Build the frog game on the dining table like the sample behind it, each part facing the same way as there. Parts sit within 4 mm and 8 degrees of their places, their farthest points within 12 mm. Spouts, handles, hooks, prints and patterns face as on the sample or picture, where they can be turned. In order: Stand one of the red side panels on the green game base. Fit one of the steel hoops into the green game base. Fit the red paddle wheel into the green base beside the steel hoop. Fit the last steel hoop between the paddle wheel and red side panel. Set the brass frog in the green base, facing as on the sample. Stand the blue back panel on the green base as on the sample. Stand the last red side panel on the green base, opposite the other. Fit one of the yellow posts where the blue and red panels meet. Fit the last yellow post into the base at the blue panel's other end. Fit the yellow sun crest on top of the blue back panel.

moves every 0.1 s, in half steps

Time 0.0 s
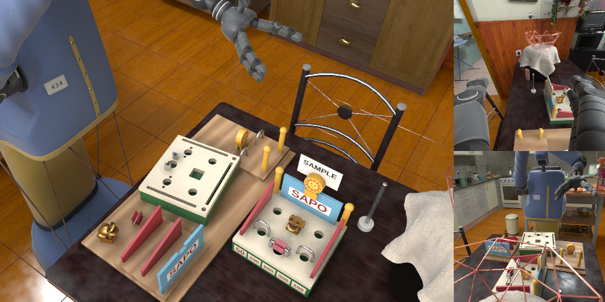C548 R541672493577530444439510421152t500408677i515590678m485590678e426584470

R499498502t500501500i500499500m500499500
R496496502t500509500i500491500m500491500e497498500
R494494500502500501500t500512500i500488500m500488500e488490505
R483490499506500502500t500511499i500489499m500489499e469476503
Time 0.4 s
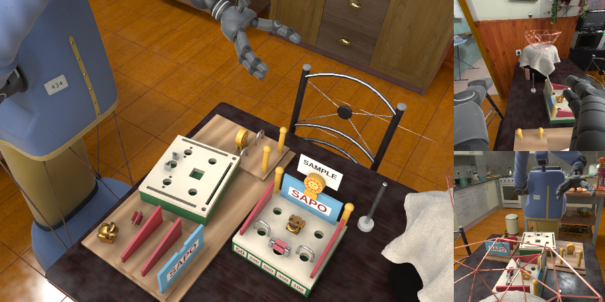C548 R540672493577531444439510421138t500418677i515580679m485580679e425583470

R466486497510500506500t500508499i500490499m500490499e448464493
R444488492518500510500t500507500i500489500m500489500e430454478
R424494485525500513500t500506500i500488500m500488500e428458439
R410498482530500517500t500506500i500488500m500488500e436472402
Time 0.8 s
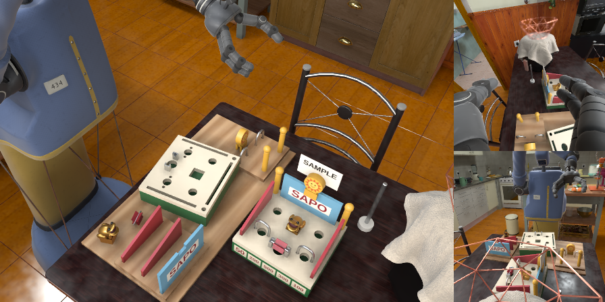C548 R526671491574545450438517423116t500427677i515566678m485566678e410573466

R406504481532502521500t500507500i500495500m500495500e440486382
R405508480532502521500t500508500i500495500m500495500e443496379
R402508483533502523500t500508500e444504377
R402508486533504523500t500499500i500497500m500497500e444510380
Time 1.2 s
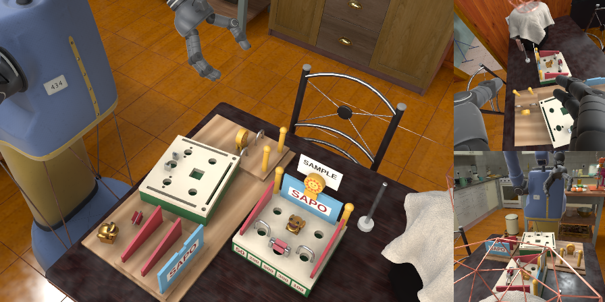C548 R508673487567563461435525428102t500435677i515560678m485560678e396571440

R404512484533504523500t500509501i500489500m500489500e446518381
R405516483532504524500t500503500i500499500m500499500e447526382
R405518483532504524500t500502500i500499500m500499500e448534385
R406518484530504523500t500500499i500504500m500504500
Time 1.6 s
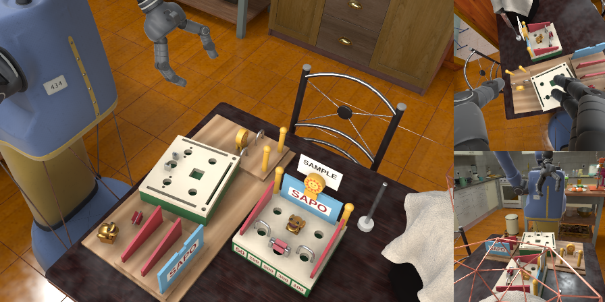C548 R483678483553582479428531438095t500439677i515556678m485556678e383575416

R408520482530506523500
R415522486528506523500
R429522488524504521500e475560406
R444522492520504520500e485556422
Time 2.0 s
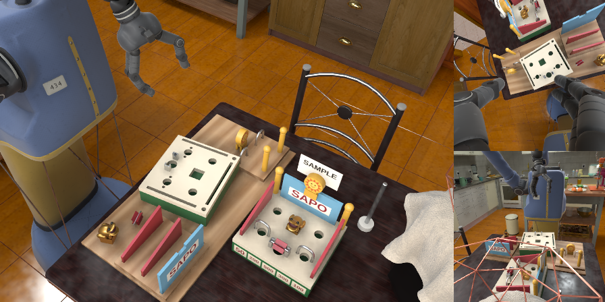C548 R467683480542591493422532447095t500440676i515558678m485558678e374586395

R461520493514502514500
R477514499509502511500
R489508504
R497502503
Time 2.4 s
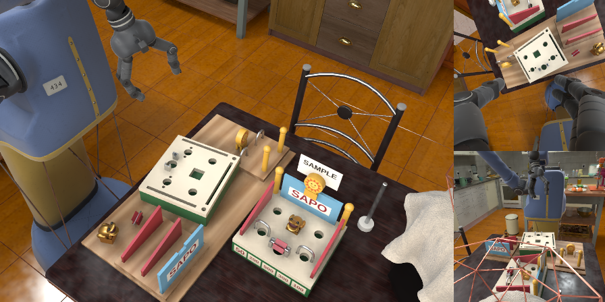C548 R460686479535594500419530450095t500440676i515558678m485558678e372591388

R499500502502500501500
R499498502
hold
hold
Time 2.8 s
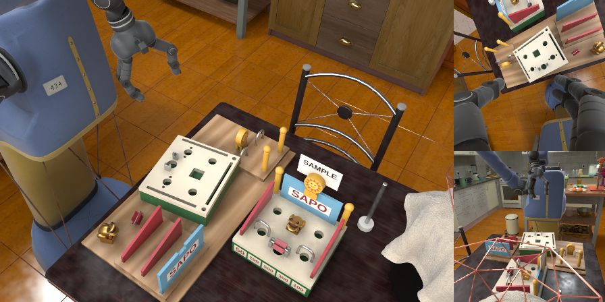C548 R460686478534594501418530451095t500440676i515558678m485558678e372592387

hold
hold
R499498504
R499496507
hold
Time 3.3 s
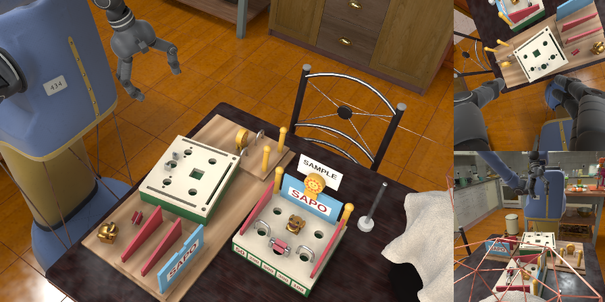C548 R460686479534594501418530450095t500440676i515558678m485558678e372592387

hold
hold
B499501500
B493506500
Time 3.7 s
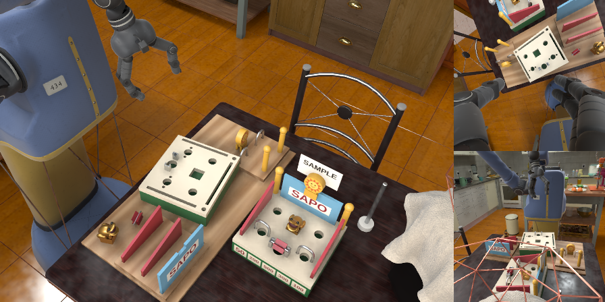C548 R460686479534594501418530451095t500440676i515558678m485558678e372592387

B482515500
B471524500
B463531500
B458534500
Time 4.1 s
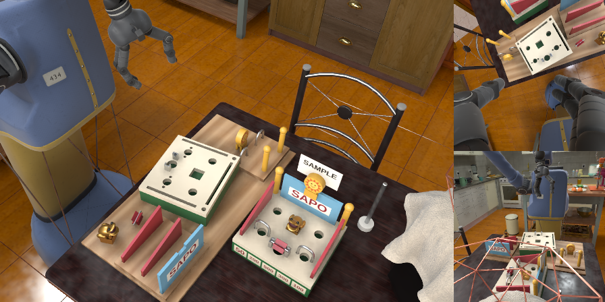C548 R456686494534594501418530450095t500440676i515558678m485558678e368591403

B459533500
B463530501
B470525500
B481516500
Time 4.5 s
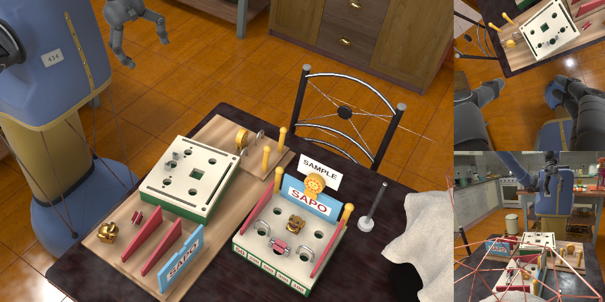C548 R450686513534594501419530450095t500440676i515558678m485558678e361592421

hold
hold
Rt500502500i500499500m500499500
R499494504t500510500i500491500m500491500
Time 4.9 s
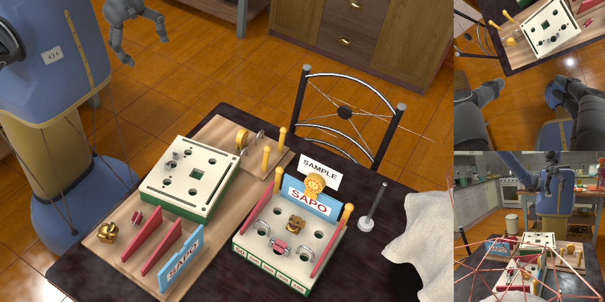C548 R449687515534594501418530451095t500440676i515558678m485558678e361592424

R495488509t500513500i500488500m500488500
R492482491502504501500i500488500m500488500
R491482464506510502500t500511500i500488500m500488500
R493488434509514502500t500511500i500488500m500488500
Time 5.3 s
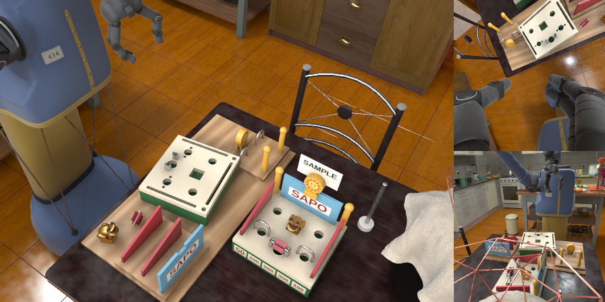C548 R448683512533594502416530454068t500454676i515545678m485545678e356594420

R494494414510516503500t500511500i500488500m500488500e439546438
R493502403512520505500t500512500i500488500m500488500e435552437
R493508400512520505500t500508500i500493500m500493500e438558437
R494512398512520505500t500507499i500494499m500494499e440562441
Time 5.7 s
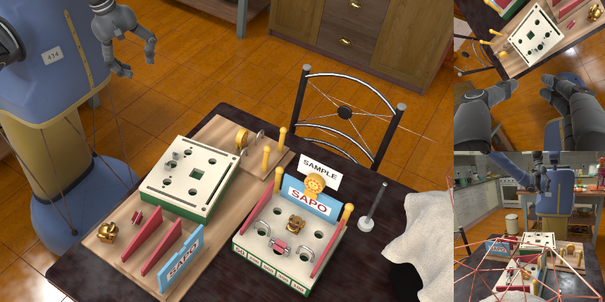C548 R446684490531595506410532469040t500468676i515531678m485531678e343605407

R494516398512522505500t500502500i500497500m500497500e442562448
R496520400509522505500t500505499i500495499m500495499e446560452
R496524400509522505500t500515496i500489497m500489497e442544467
R496530400510522506500t500502500i500498500m500498500e438534477
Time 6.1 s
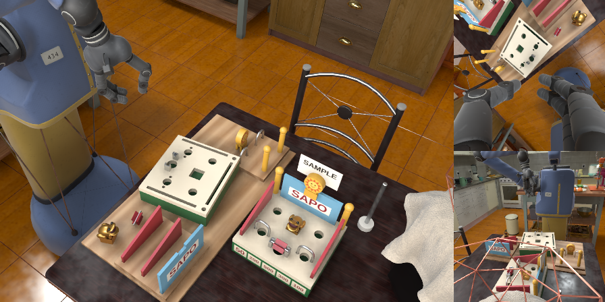C548 R445689466529595511405530487027t500475675i515525677m485525677e330617397

R496532402510522506500t500508498i500493499m500493499e448542475
R496536405509522508500t500493503i500504502m500504502e462550471
R497542404509522508500t500495502e469552471
R499546408509522508500e474552472
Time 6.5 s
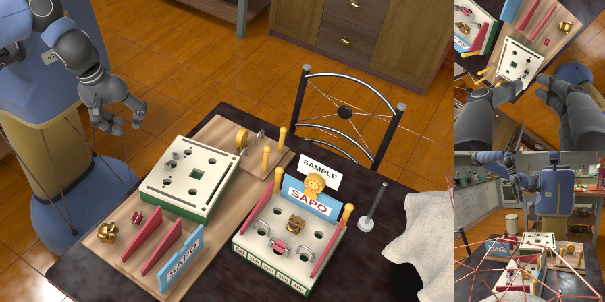C548 R444698444526595516403525506026t500475676i515524678m485524678e321627391

R499550411508520506500e477550475
R498558415508520506500e481550476
R500564419509522508500e485550477
R501570428509522508500e493548481
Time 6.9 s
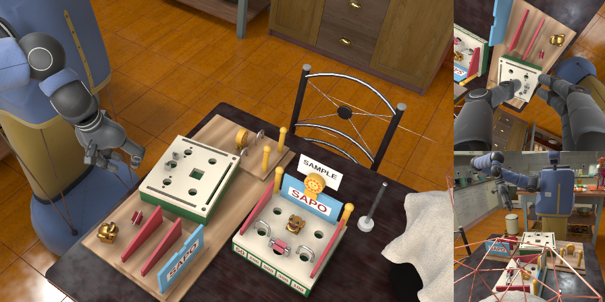C548 R444711424523595520404518523030t500473677i515526678m485526678e317638386

R503576434509522508500e496548481
R504584443509522508500e503546481
R504590451508522509500e505546481
R504594464506520508500e510548482
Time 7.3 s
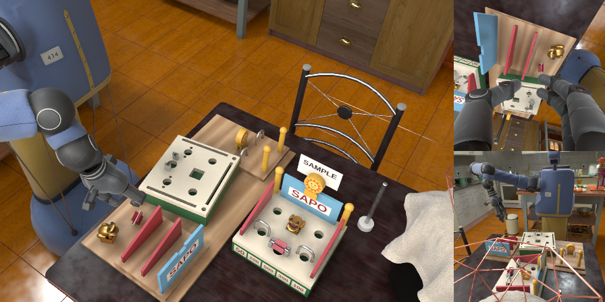C548 R445730410520595525409509540030t500473677i515526678m485526678e318647382

R507596477508520506500
R506588490508518506500
R504578498506516508500
R505560504503512505500
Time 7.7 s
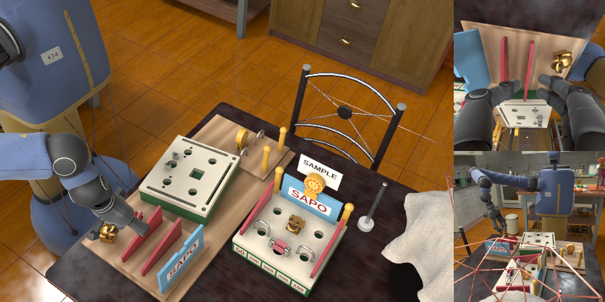C548 R446749406518594528414501551030t500473677i515526678m485526678e322657379

R502540507503510503500
R500522506
R499508504500502500500
hold
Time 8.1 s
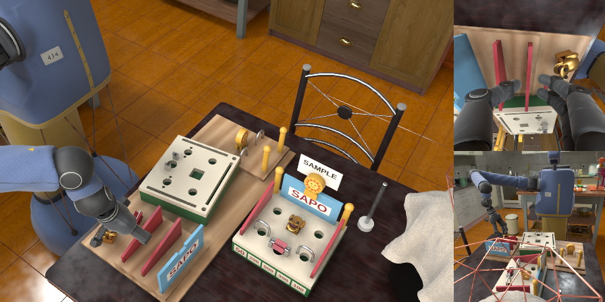C548 R447757407518594529417498556030t500473677i515526678m485526678e323660378

R500498503
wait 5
R499496504
hold
hold
hold
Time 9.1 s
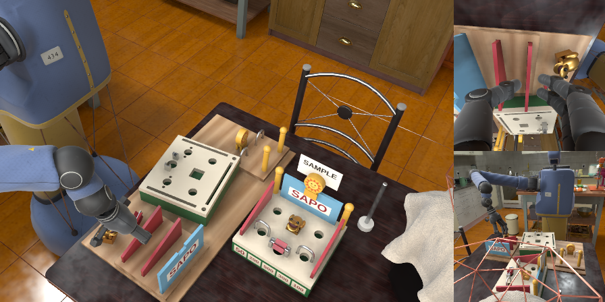C548 R447757407518594529417498556030t500473677i515526678m485526678e323660378

R505512507t500505500i500495500m500495500
R507526511
R507536514t500505500i500495500m500495500
R508536515t500505500i500495500m500495500
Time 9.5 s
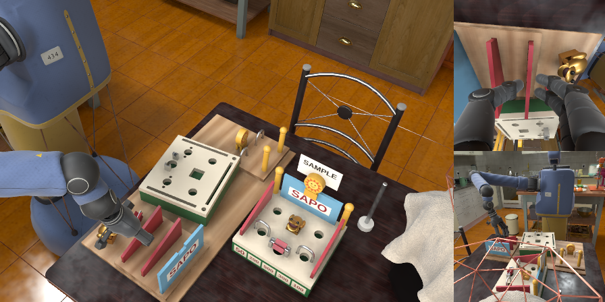C548 R448764409517594529417498556020t500478677i515521678m485521678e325662377

R505524512t500505500i500495500m500495500
R500510506t500505500i500495500m500495500
Rt500505500i500495500m500495500
Rt500505500i500495500m500495500
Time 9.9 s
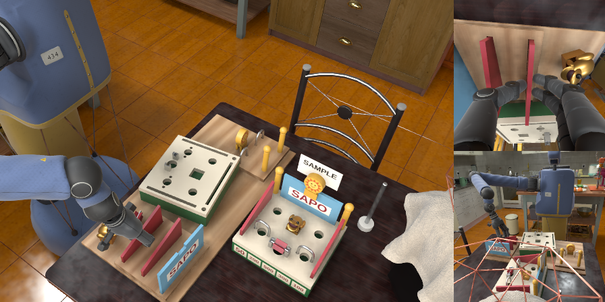C548 R449767410517594529417498556009t500483677i515516678m485516678e327664377

R500496503t500505500i500495500m500495500
Rt500501500i500495500m500494500
Rt500505498i500496498m500496498
Rt500513493i500491495m500491495
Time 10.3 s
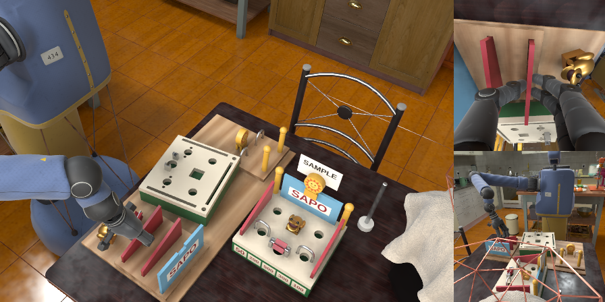C548 R449767410518594529417498556004t500485677i515512678m485512678e327664377

Rt500522489i500485493m500486493
Rt500523488i500484492m500484492
Ri500484493
R500492503
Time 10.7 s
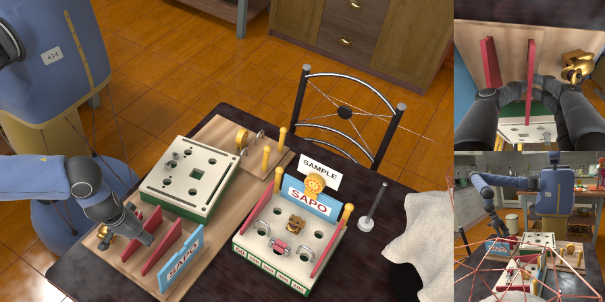C548 R449767410518594529417498556002t500487676i515512677m485512677e327664377

R500486503
R500474503500502500500
R499462504500506503500
R500454506499516504500e500480506
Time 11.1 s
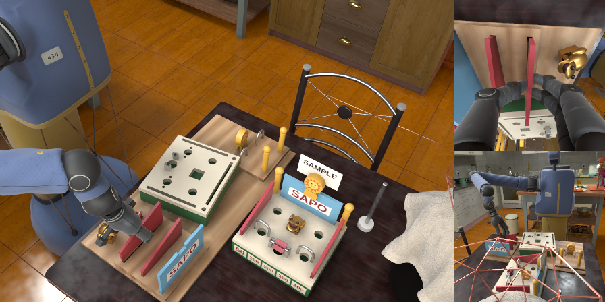C548 R449762410517594529419497558002t500487676i515512677m485512677e326662377

R504454508498524506500
R504458514496530507500
R509460518497534510500
R512462523498534509500
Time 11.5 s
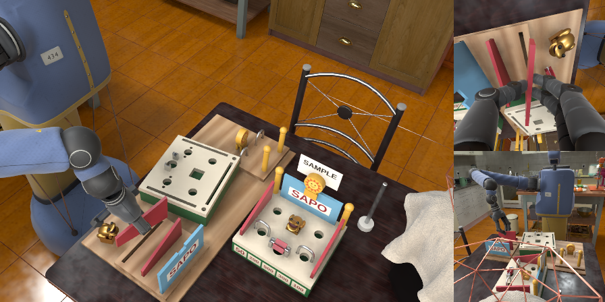C548 R450753412518596523434495575002t500487676i515512677m485512677e327658379

R515464529496534507500
R515470531496534507500e528478508
R518474534498536506500e528478508
R520476535498536506500
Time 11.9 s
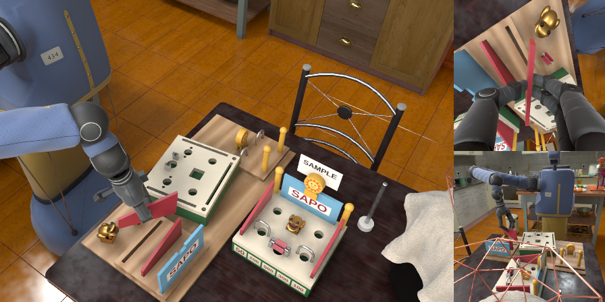C548 R454746419518597515461493592002t500487676i515512677m485512677e333652380

R519478537498534506500
R522482536497534503500
R522486536497536503500
R520488538497534503500
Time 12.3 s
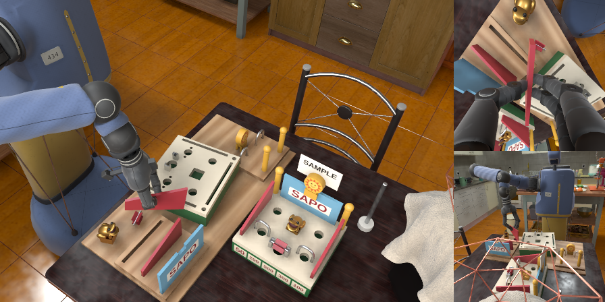C548 R459743426518598508487494599002t500487676i515512677m485512677e341649382

R521490541497534503500e541484511
R522492542499536502500e544484513
R523494541497536500500e542486512
R522496539497534500500e541472519
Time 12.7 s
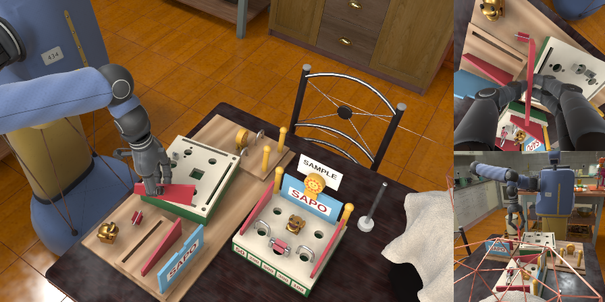C548 R464742435518598501515496599002t500487676i515512677m485512677e352644385

R520500538498534499500e541460526
R518502534498530499500e537472521
R515502529498526499500
R510506522498520499500
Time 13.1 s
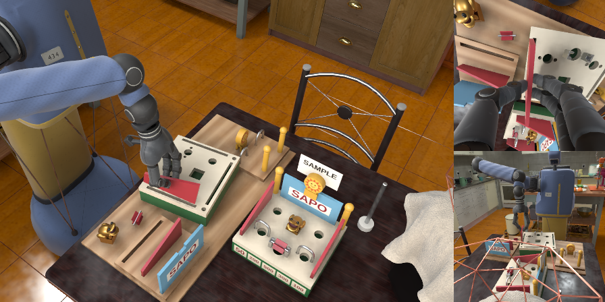C548 R469743441519598496536497593002t500487676i515512677m485512677e361637390

R507508514498514499500
R502504507498510499500
R499500504
hold
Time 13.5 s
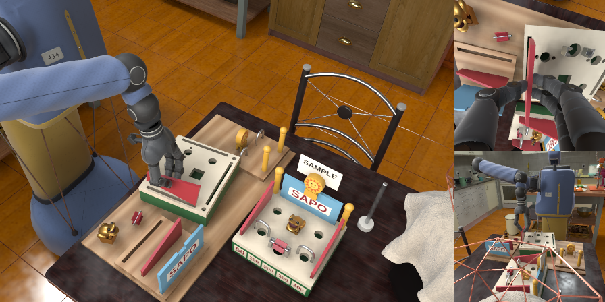C548 R469745442519598494542498591002t500487676i515512677m485512677e364638391

R499498504500500500500
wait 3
R499498502
R497502497504500498500
R497504495507500498500
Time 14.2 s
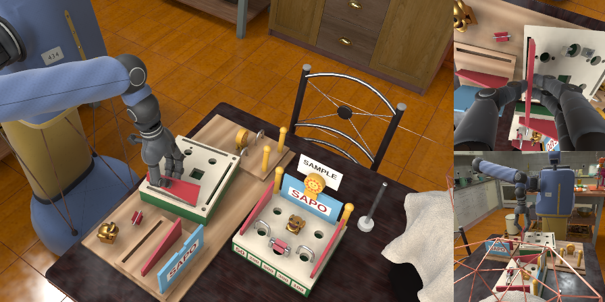C548 R469746442519598495542496591002t500487676i515512677m485512677e363639390

hold
hold
R500502506
R499506504
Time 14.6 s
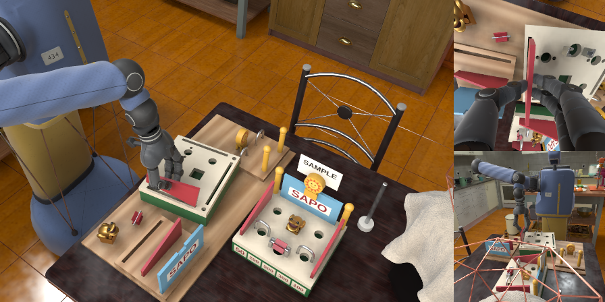C548 R469746441520598497542494591002t500487676i515512677m485512677e362640389

R499508502
R499510502
R499514502
R497516503
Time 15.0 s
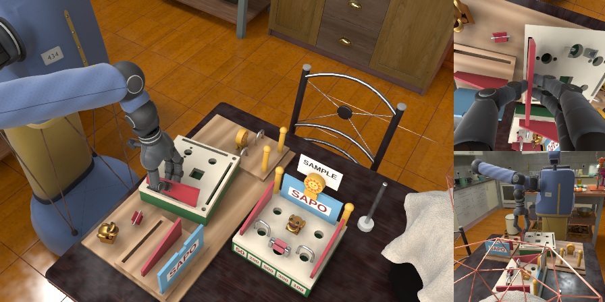C548 R469748441520598497542494591002t500488676i515512677m485512677e362641389

R497516503498500496500
R496514505495500490500
R493512505495500488500t500520490i500483493
R493512505496500489500e481510492
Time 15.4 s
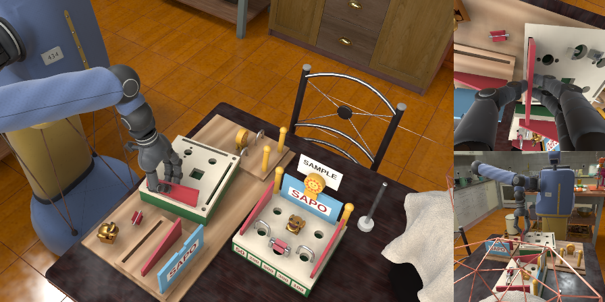C548 R468750441524597495541494591001t500488676i515512677m485512677e360644387

R493514505495500490500e484510491
R493512505495500490500
R495512506495500490500
R496512505498500493500
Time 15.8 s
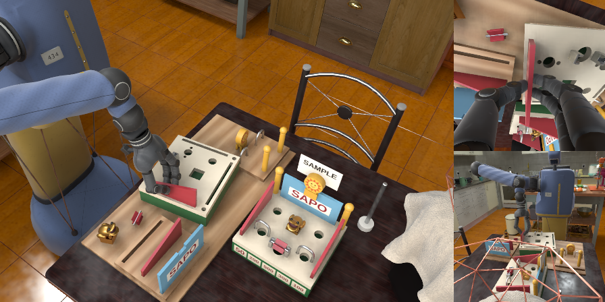C548 R467753442532594491541495591002t500487676i515512677m485512677e357645386

R497512503
R499514502
R500514503
R500496503500500500500
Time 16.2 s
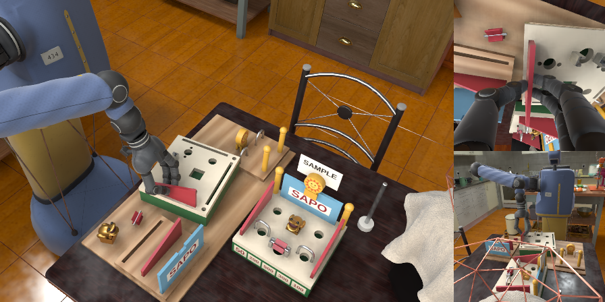C548 R467754442534594491540494591001t500488675i515512677m485512677e357646385

hold
hold
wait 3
R497496503
R497494503
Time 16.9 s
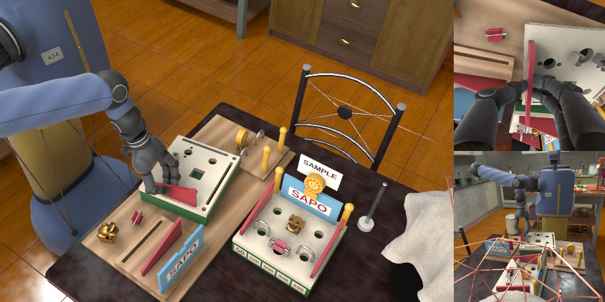C548 R467754442534594491540494591002t500487676i515512678m485512677e356646385

hold
hold
R500494503
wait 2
R497496503t500511496i500491497m500491497
Rt500501500i500499500m500499500
R497498503t500499500i500501500m500501500
Rt500498499i500503499m500503499
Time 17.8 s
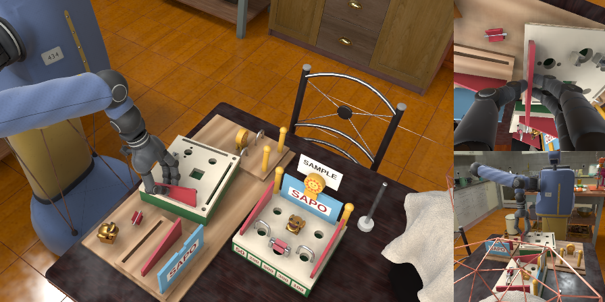C548 R467754442534594491540494591005t500486676i515513678m485514678e356646385

Rt500497499i500504499m500504499
Rt500492500i500509500m500508500
R497494503t500490501i500509501m500508501
R496488505m500507501
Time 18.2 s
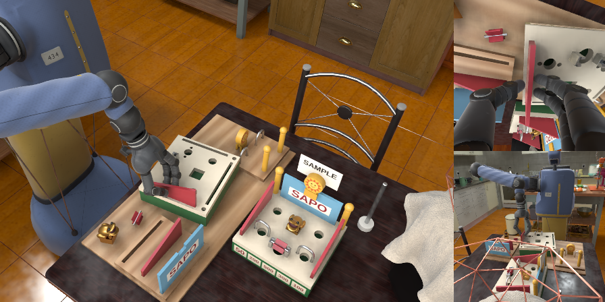C548 R467754442534594491540494591016t500480676i515519678m485519677e356646385

R492474506
R488458508
R491444514499498502500i500501500e484472507
R505442522500492503500e497468513
